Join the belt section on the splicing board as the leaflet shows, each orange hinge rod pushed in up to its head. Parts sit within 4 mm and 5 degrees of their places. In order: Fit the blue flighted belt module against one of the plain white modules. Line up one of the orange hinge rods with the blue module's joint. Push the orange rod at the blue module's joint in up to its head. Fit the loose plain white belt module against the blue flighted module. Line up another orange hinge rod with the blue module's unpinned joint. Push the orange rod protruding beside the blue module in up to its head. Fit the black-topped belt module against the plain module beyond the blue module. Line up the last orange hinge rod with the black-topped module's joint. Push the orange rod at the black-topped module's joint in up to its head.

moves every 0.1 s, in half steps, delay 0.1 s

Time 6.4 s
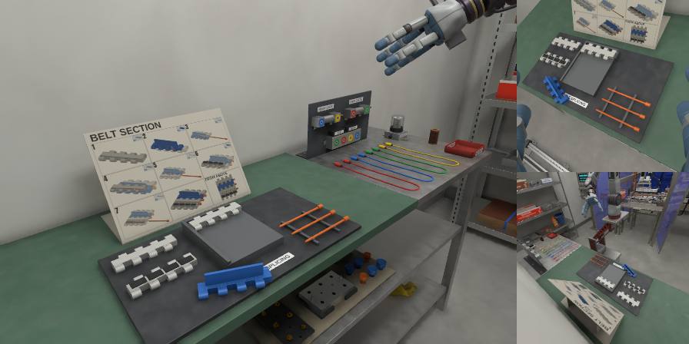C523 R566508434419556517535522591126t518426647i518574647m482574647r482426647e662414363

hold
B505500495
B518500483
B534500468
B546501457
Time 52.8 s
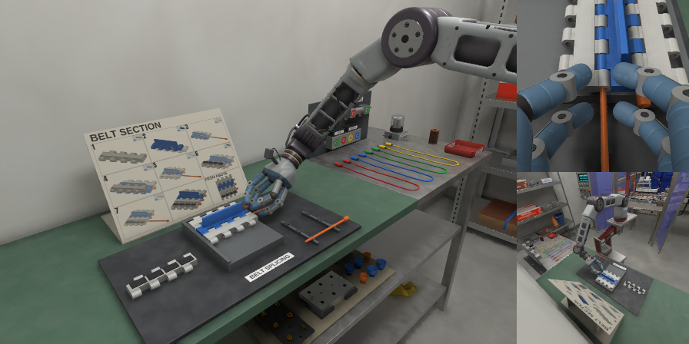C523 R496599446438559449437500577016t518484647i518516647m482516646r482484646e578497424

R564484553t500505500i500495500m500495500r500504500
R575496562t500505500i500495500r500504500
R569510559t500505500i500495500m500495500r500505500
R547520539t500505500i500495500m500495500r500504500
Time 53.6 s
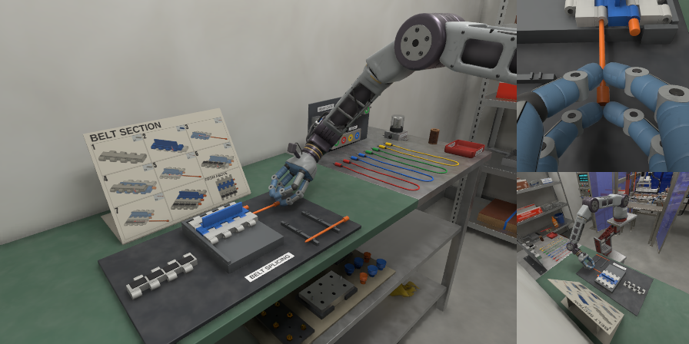C523 R509602458438559449437500577000t518494647i518508648m482507647r482493647e587501431

R458498464t500505498i500492497m500494498r500506498
R453498461m500494497
R451498459
R458500464t500505498
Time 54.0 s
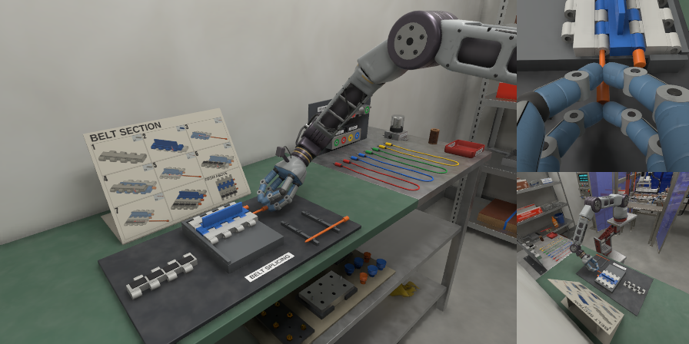C523 R499602449438559449436500577000t518494647i518507647m482506647r482493647e581500426

R469500473
R480498482
R485498488t500504498i500494497
R489500493r500505498
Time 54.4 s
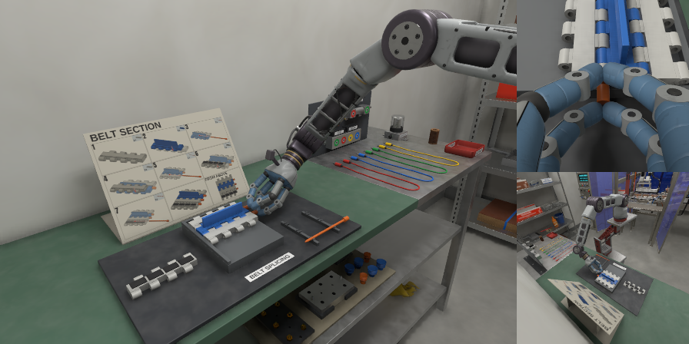C523 R495601445438559449437500577000t518495647i518507647m482506647r482493647e578499424

hold
hold
hold
R504500502t500503498m500496498r500504498
R509498505
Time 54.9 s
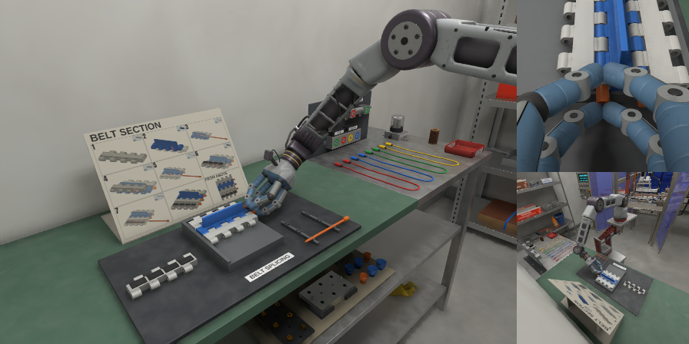C523 R494601445438559449437500577000t518494647i518507647m482506646r482493647e577499424

R513482511
R513464511t500502498i500496498m500496498r500503498
R502444496500510500500t500487503i500512503m500512503r500488503
R483436474500520498500t500459505i500542505m500542505r500458505
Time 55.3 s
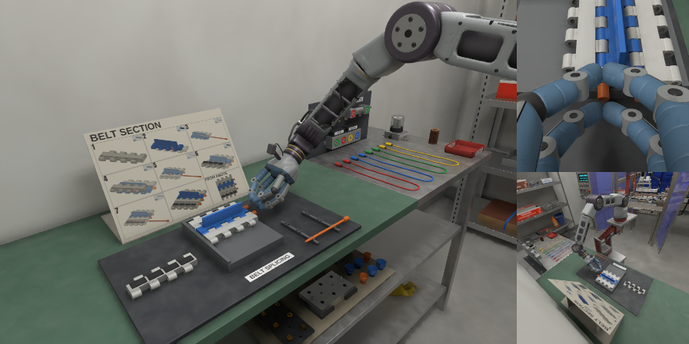C523 R496595446436559451439500579000t518492647i518507647m482507647r482492647e579493423

R467446455500530498500t500445503i500561501m500561501r500440501
R458466448500534496500t500452498i500554497m500554497r500447497
R456480445500536496500t500468494i500532494m500532494
R456486445502538498500t500485496m500513496r500488496
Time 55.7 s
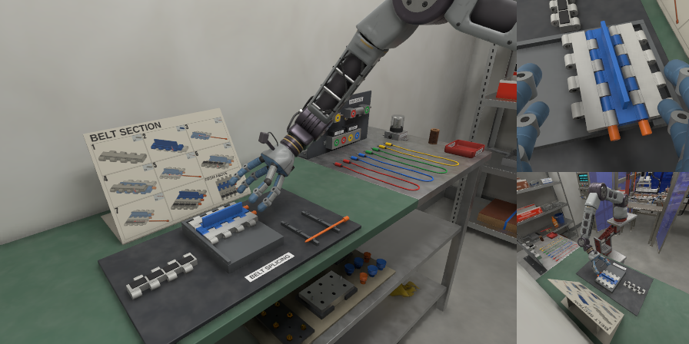C523 R488586437428561467459501591116t518434649i518567649m482566648r482434648e576477413

R456492445502538498500i500504498
R456494445500536496500
R456496445500536496500t500501500i500499500m500500499
R456498445500538498500t500502500i500499500m500499500
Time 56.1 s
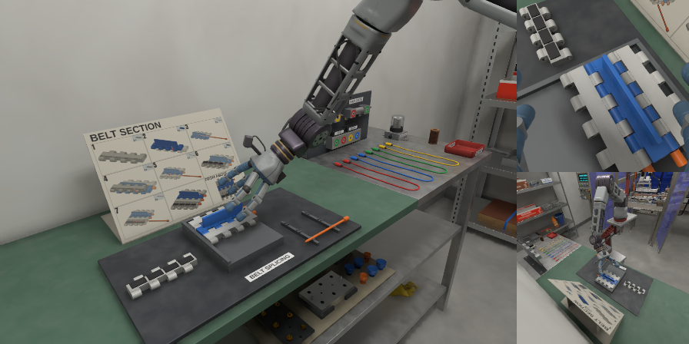C523 R478585426423562487485502599126t518428647i518570647m482570646r482430647e570469400

R454500445502538498500t500502500
R454504445502538496500
R454506445500538496500
R454508447500538498500
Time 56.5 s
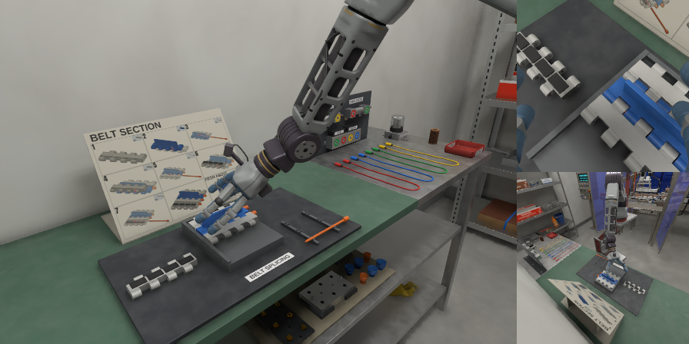C523 R467586413424564511515502599123t518430647i518569647m482569646r482430646e563466385

R456508451500534498500m500501500
R459510454502532498500
R461512458502532498500
R463518458500532498500
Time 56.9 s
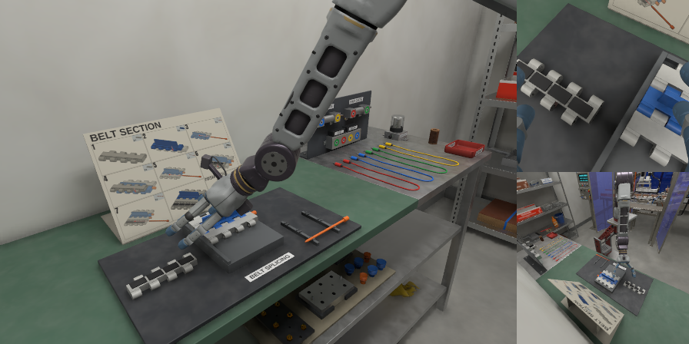C523 R459588405429565526535501594123t518430647i518569647m482570646r482430646e555469372

R463518460500530498500
R463528458500530498500
R463536456500532498500
R472544463502526498500
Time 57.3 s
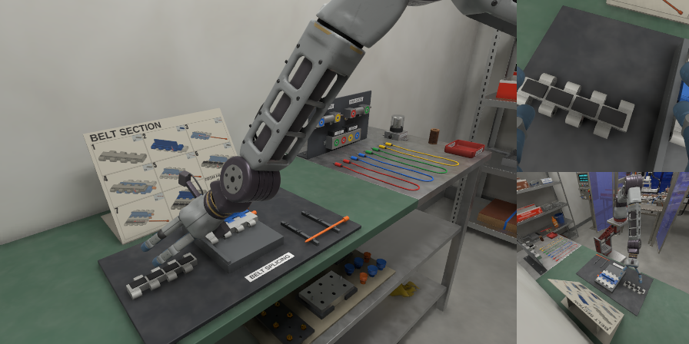C523 R451594395438567542556500583123t518430647i518569647m482570646r482430646e548477360

R483544476502516498500
R493530491500508500500
R496512498
hold
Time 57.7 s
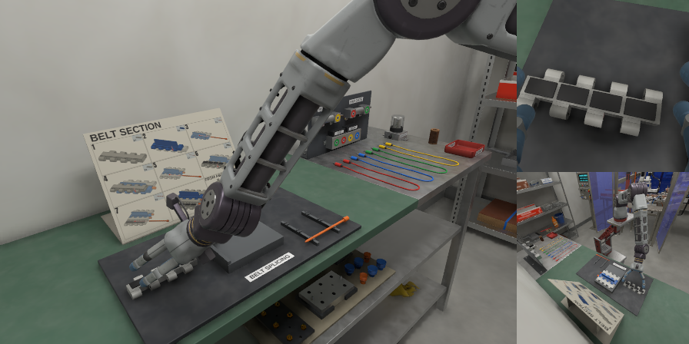C523 R449600393441567545561500580123t518430647i518569647m482570646r482430646e545484357

hold
R497510506
R493520513
R493528513
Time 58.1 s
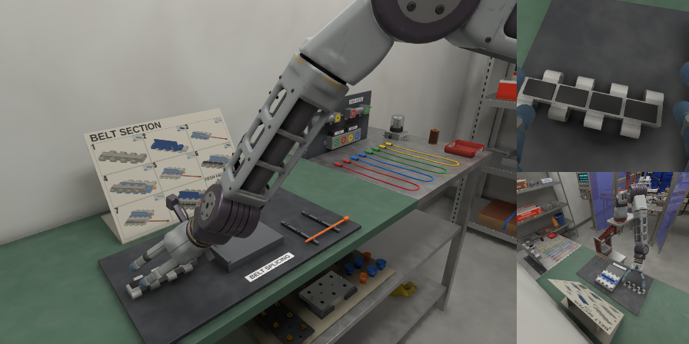C523 R448602394441567545561500580123t518430647i518569647m482570646r482430646e544486357

R495526509
R496520504
R498512502
R500506500
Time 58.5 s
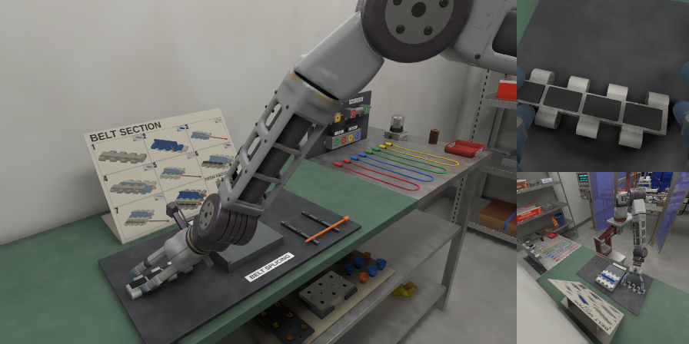C523 R448606396441567545561500580123t518430647i518569647m482570646r482430646e543490358

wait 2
Rt500502500i500499500m500498500r500502500
Rt500505500i500495500m500494500r500505500
Rt500508500i500492500m500491500r500505500
Rt500504500i500496500m500495500r500505500
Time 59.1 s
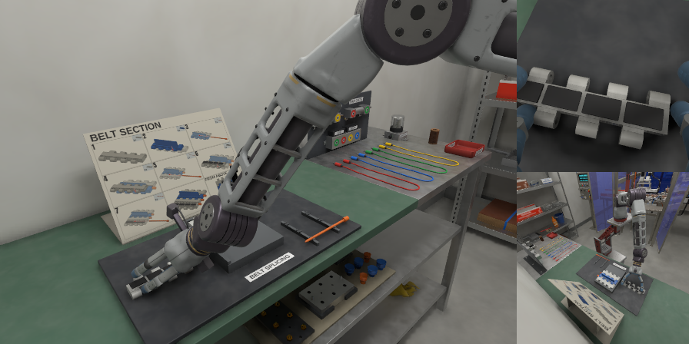C523 R448606396441567545561500580111t518436647i518563647m482565646r482434646e543490358

Rt500502500i500496500m500500501r500501500
Rt500501500i500497500m500501501
hold
Rt500503500m500500499
